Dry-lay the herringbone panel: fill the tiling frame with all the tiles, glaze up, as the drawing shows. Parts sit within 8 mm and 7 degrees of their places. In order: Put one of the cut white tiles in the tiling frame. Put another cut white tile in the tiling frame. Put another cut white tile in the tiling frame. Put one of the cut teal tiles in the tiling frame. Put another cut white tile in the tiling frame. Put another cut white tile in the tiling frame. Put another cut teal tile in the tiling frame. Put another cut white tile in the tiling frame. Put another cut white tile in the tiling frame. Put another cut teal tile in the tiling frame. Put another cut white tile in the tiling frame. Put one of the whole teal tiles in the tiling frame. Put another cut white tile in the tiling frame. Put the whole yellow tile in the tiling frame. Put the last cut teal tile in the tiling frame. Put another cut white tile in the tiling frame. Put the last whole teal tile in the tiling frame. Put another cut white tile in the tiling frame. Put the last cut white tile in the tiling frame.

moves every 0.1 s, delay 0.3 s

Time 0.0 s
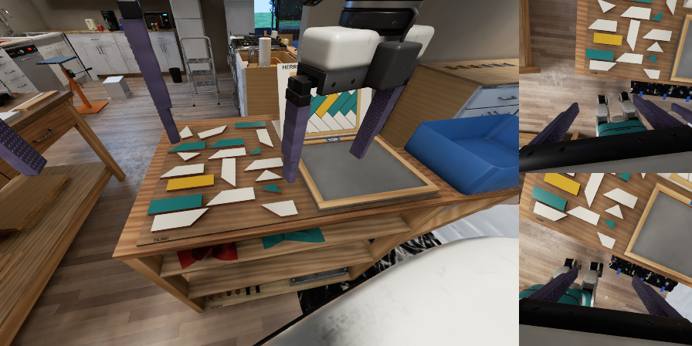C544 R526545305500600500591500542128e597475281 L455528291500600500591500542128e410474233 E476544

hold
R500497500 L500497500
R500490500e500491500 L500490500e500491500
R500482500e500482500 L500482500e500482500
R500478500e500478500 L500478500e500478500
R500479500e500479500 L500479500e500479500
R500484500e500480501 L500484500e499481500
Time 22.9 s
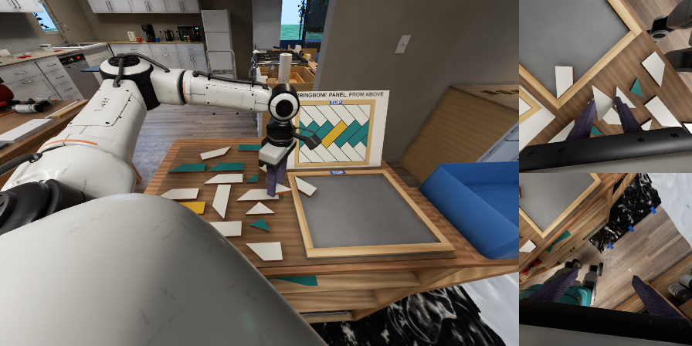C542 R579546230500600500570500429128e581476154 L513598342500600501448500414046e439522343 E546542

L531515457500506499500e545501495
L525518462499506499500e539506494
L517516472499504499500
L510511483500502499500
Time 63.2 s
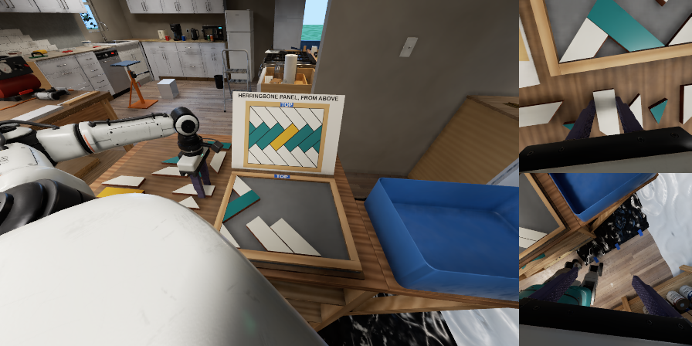C541 R579546230500600500570500429128e581476154 L448616358499600500490500400047e390542312 E546542

L502479500500500499490
L509474499500502500500
L518473498500505500500
L534477498500509500500
L548482497500512500500
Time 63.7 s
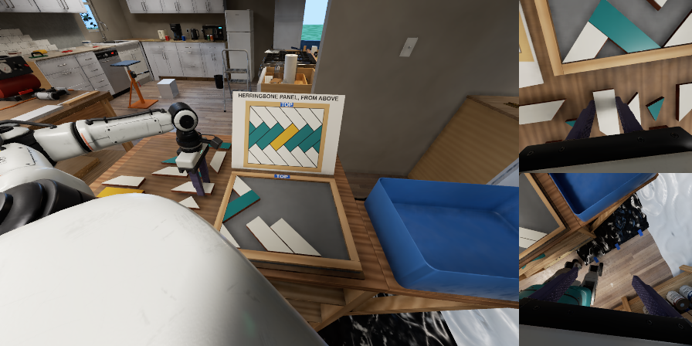C542 R579546230500600500570500429128e581476154 L449612358500600500490500400047e390543312 E546542

L558488497500515500500
L563494496500517500500
L565498496500517500500
L565499496500517499500e555477531
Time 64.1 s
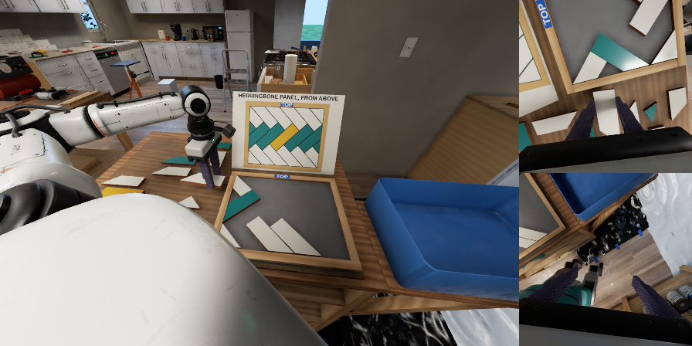C541 R579546230500600500570500429128e581476155 L462602357500600500478500402047e397538321 E546542

L566499496500517499500
L566499496501517499500
L565504496500517499500
L562508497500516499500
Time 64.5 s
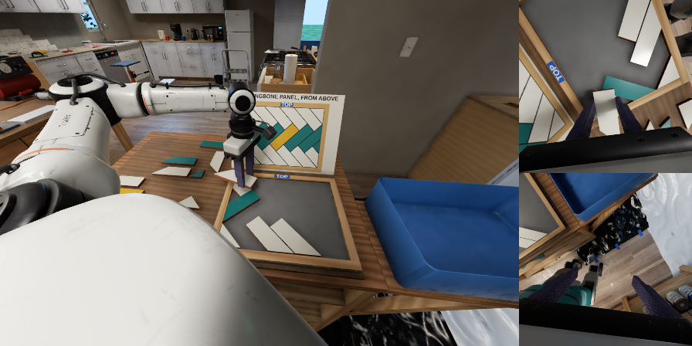C542 R579546230500600500570500429128e581476154 L490601355499600499454499411047e418528337 E546542

L556513497500515499500e555498505
L547516498501513499500
L533514499501509499500
L521511500501505499500
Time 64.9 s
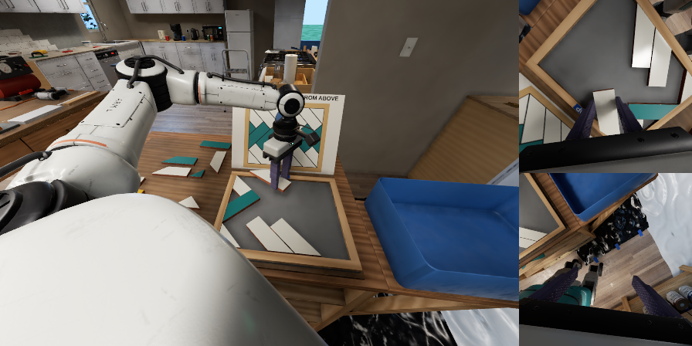C541 R579546230500600500570500429128e581476154 L518602354499600499433499425047e445523345 E546542

L510505501
hold
hold
L499499500500500500500
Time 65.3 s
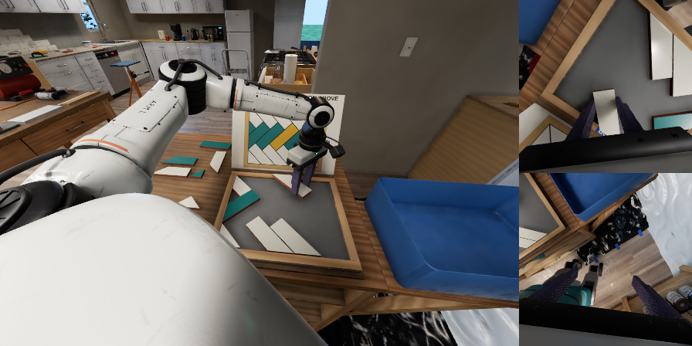C542 R579546230500600500570500429128e581476154 L534608353499600500423499436047e461525345 E546542

hold
hold
L499502500
L499504500
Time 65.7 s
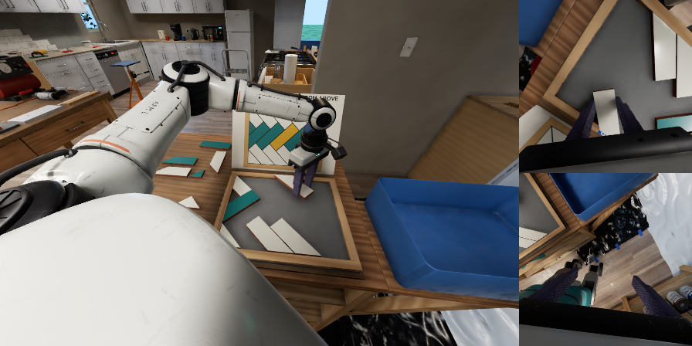C542 R579546230500600500570500429128e581476154 L535609353500600500423500436047e462525345 E546542

L499506500
L499507500
L499507501
L500506501
L500504501
